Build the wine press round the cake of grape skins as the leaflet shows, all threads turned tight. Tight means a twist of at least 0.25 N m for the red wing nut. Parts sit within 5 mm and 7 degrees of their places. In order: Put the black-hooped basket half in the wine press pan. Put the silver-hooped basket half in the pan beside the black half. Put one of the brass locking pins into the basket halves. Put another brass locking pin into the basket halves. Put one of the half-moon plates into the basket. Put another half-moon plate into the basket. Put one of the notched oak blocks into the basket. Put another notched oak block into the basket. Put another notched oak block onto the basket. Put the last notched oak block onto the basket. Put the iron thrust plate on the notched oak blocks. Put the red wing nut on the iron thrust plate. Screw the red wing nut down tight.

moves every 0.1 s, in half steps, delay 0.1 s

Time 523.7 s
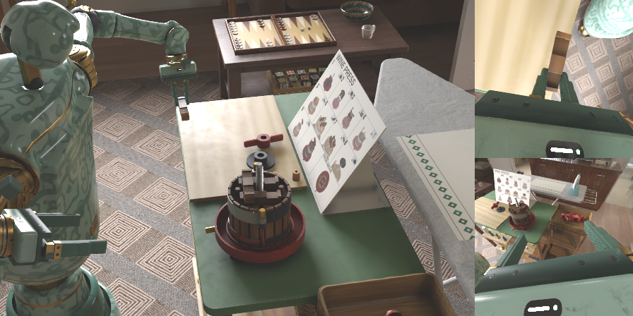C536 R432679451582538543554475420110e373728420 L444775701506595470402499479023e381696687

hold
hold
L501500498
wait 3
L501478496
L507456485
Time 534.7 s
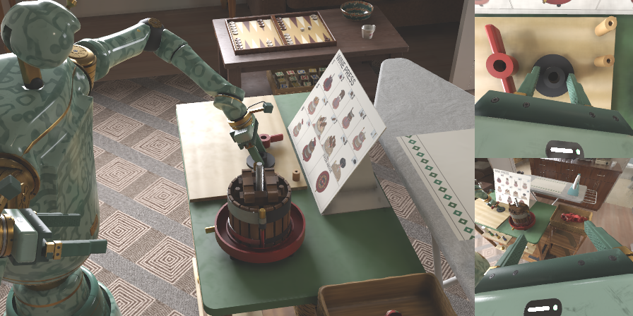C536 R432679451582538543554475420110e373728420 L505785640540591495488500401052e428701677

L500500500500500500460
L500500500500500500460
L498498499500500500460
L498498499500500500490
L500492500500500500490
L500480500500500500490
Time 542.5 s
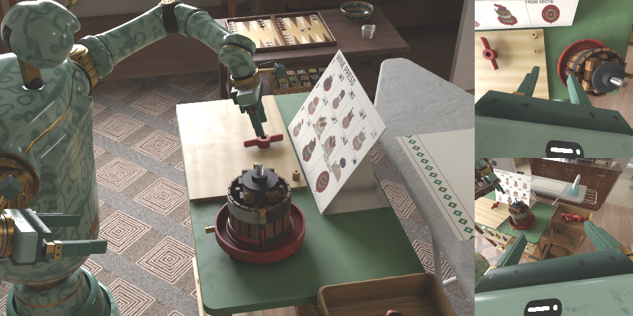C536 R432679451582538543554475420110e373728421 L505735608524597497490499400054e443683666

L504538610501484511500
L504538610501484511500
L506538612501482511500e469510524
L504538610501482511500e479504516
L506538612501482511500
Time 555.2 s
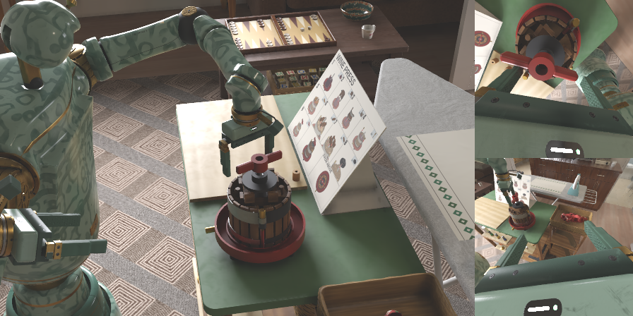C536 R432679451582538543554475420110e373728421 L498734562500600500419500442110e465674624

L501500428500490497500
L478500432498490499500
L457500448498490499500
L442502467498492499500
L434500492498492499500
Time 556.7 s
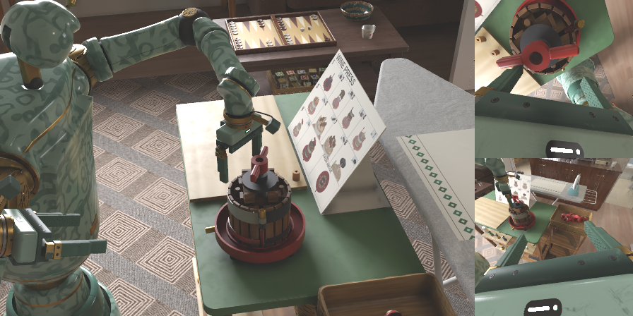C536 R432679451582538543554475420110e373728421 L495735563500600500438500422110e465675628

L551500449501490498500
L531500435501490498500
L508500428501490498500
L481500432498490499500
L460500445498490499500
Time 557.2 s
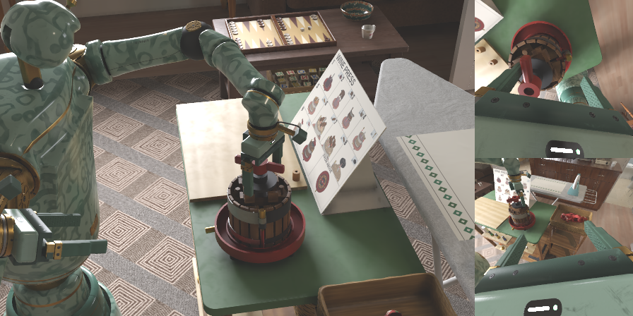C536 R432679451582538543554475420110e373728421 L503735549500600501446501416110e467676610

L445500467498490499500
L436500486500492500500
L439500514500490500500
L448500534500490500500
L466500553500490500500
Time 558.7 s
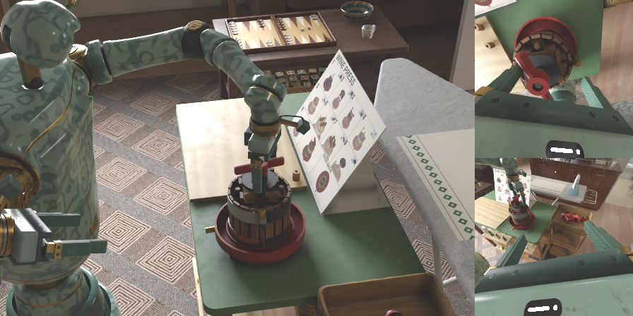C536 R432679451582538543554475420110e373728421 L507736555499600501470500405110e467678613

L490500434498490499500
L473500446498492499500
L467500465500494500500
L477500484500496500500
hold
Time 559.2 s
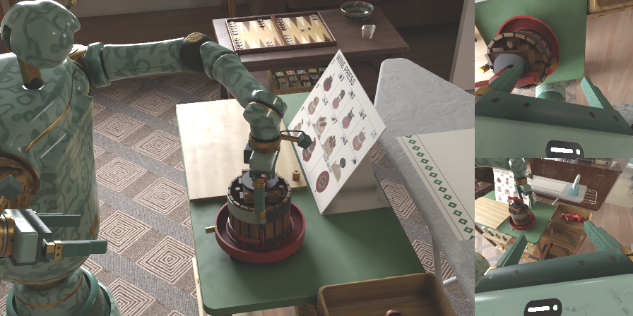C536 R432679451582538543554475420110e373728421 L503737541500600500477500403110e467679604

hold
L497498500
L490498497
L478498495
L464498499
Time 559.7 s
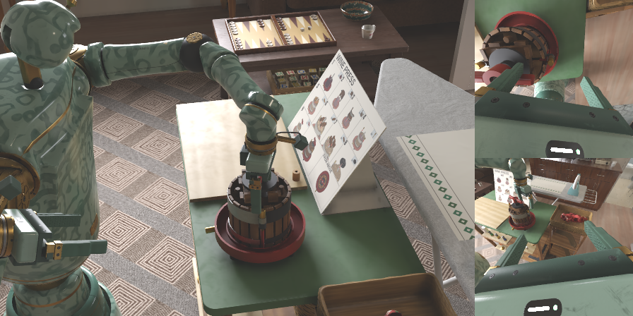C536 R432679451582538543554475420110e373728421 L502737541500600500478500402110e467679605

L455500507
L452500520
L452500533500500500500
L463500547
L478500557
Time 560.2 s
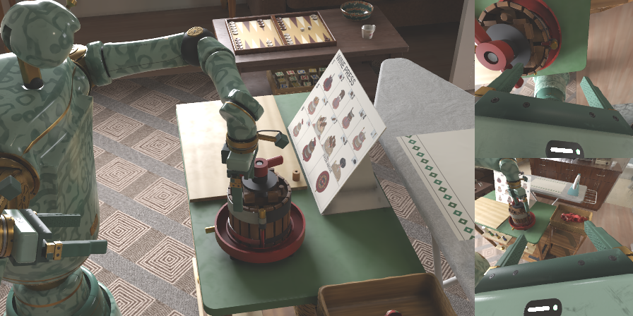C536 R432679450582538543554475420110e373728421 L491737545501600500478500403110e467678616

L498500561
L516500558
L534500550
L546500539
L549502523
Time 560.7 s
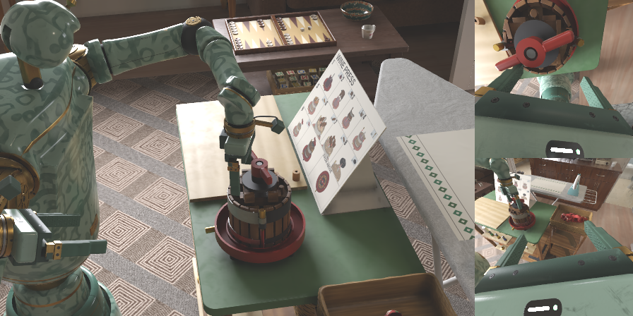C536 R432679451582538543554475420110e373728421 L494737559500600500478500403110e465678626

L544502510
L530502517
L517500530
L505500525
hold
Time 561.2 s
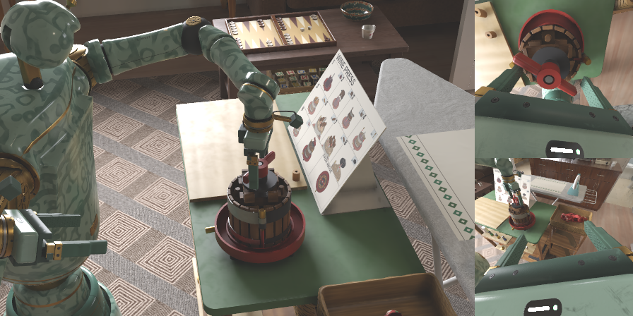C536 R432679451582538543554475420110e373728421 L502738565500600500478500402110e465678628

L500500500
L501500498500500500460
L500498500500500500460
L499498502500500500460
L498498499500500500460
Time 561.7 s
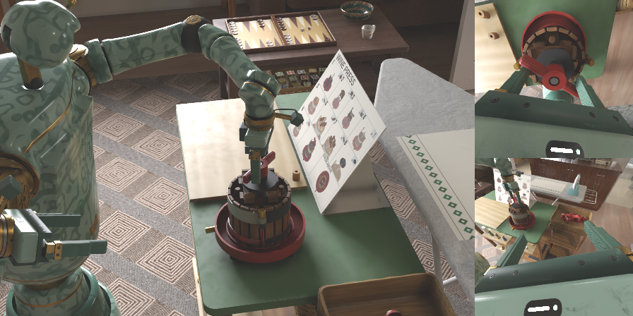C536 R432679451582538543554475420110e373728421 L502738565500600500478500402070e465678628

L499500502500500500460
L500500503500500500462
hold
hold
L499500502500512500500
L499500502500522500500
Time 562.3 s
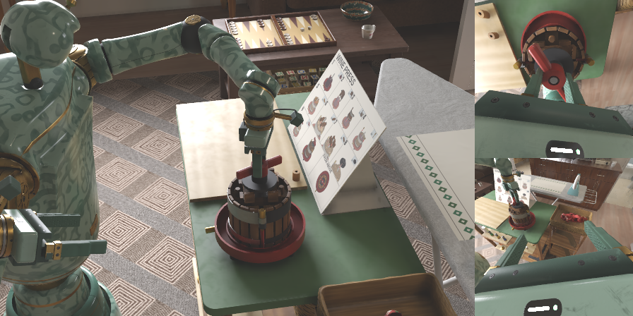C536 R432679450582538543554475420110e373728421 L502738565500600500475500403039e465678627

L499500502500528500500
L499500502500528500500
L500500503498530499500
L500500503498530499500
L500500503500528500500
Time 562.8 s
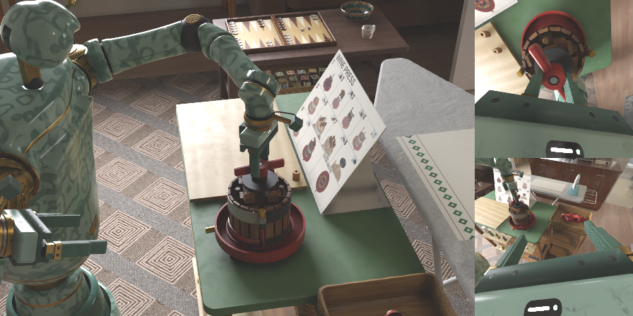C536 R432679450582538543554475420110e373728421 L502738565500600500451500413039e465677627

L499500502500528500500
L499500502500528500500
L499500502500530500500
L500500503500530500500
L500500503498530499500
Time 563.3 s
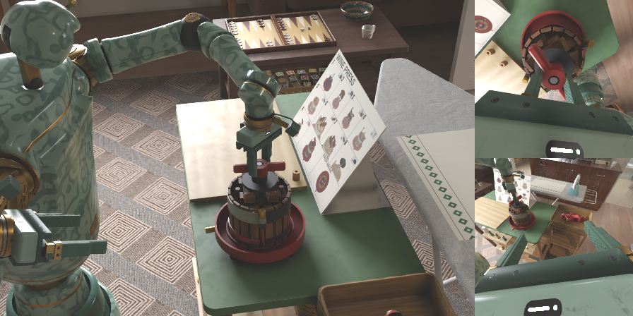C536 R432679450582538543554475420110e373728421 L502738565500600500431500428038e465676627

L500500503498532499500
L499500502500500500500
hold
hold
hold
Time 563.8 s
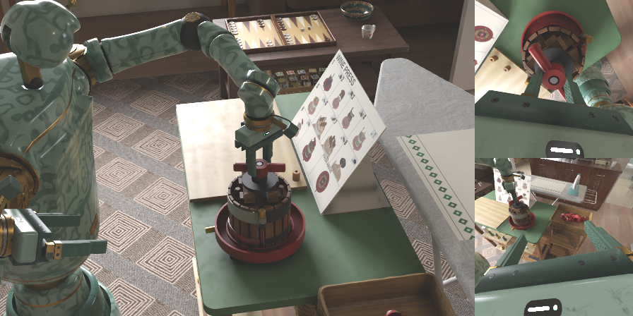C536 R432679451582538543554475420110e373728421 L502738565500600500427500432038e465676627

hold
hold
hold
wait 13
L499500502500498500521
hold
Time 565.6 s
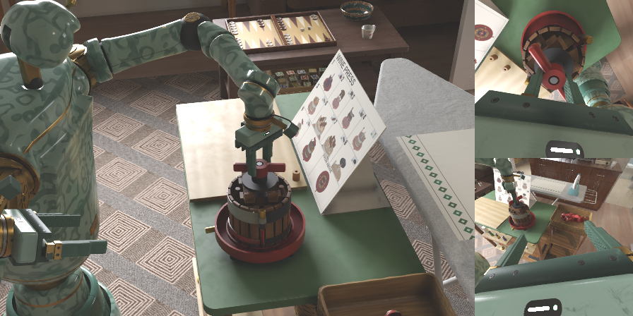C536 R432679450582538543554475420110e373728421 L502738565500600500428500431050e465676627

hold
L500498500
L500496500
L500482500
L497466500498500499515
L482452506495496493500
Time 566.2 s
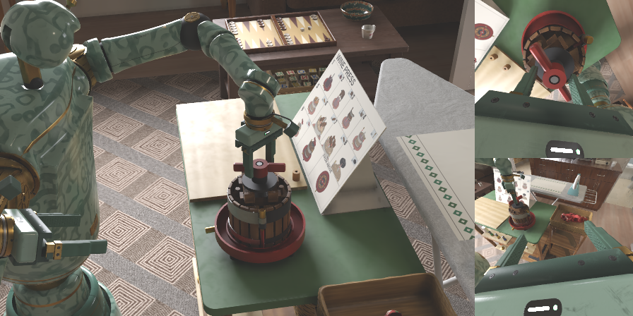C536 R432679451582538543554475420110e373728421 L502736565500600500428500430059e464674628

L466450513493490486500
L448462522490484478500
L435472524485480474500
L430478527483478473500
L433480527483478473500
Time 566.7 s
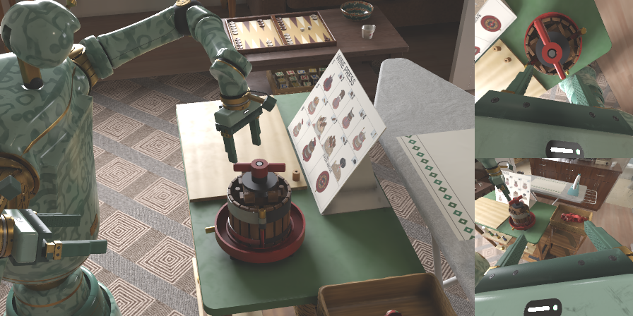C536 R432679451582538543554475420110e373728421 L491726570518598492438505422074e457671645

L442484522487480476500
L453488518490484484500
L474492509495492491500
hold
L499500502
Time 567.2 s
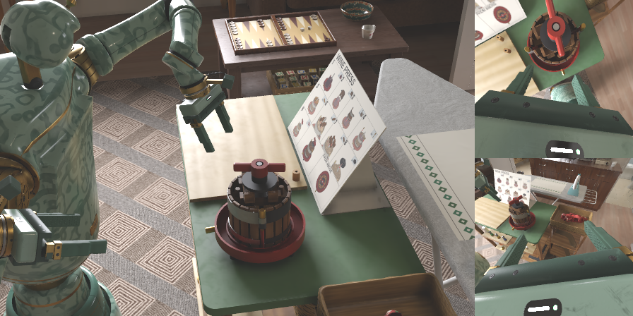C536 R432679451582538543554475420110e373728421 L479722574535592486450506414074e452672654

hold
hold
hold
hold
hold
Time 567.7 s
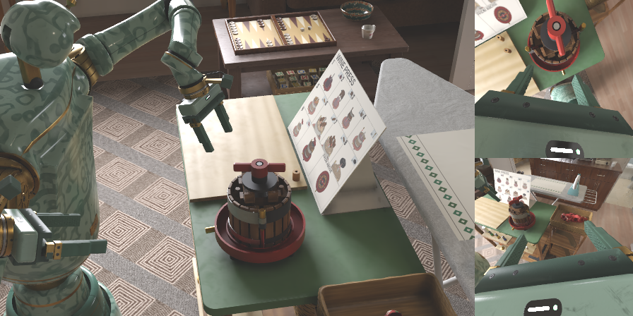C536 R432679451582538543554475420110e373728421 L479722574535593486449506414074e451672654

hold
hold
hold
hold
hold
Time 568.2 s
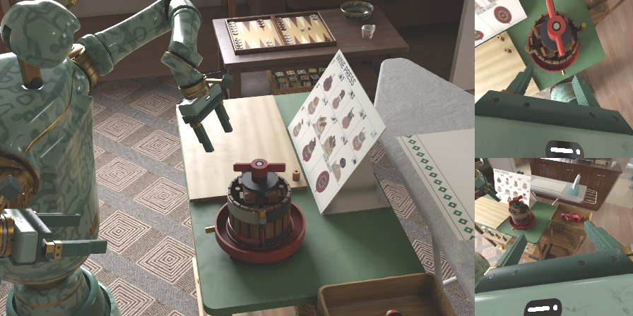C536 R432679451582538543554475420110e373728421 L479722574535593486449506414074e452672654

done
